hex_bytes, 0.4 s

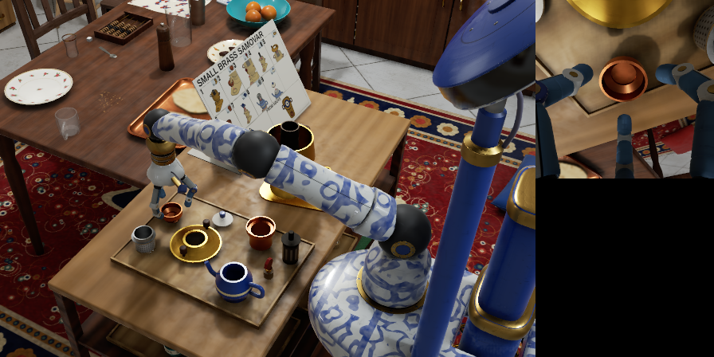R -247 1146 1228, 0 100 0, -100 0 -7, 72, tips 0 -44 146, 38 22 147, -38 21 147. Base. Camera 1209, 0 65 76, 100 0 0

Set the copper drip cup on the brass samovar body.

7F37F39047E78008017E8800800800800800800800800800800800800
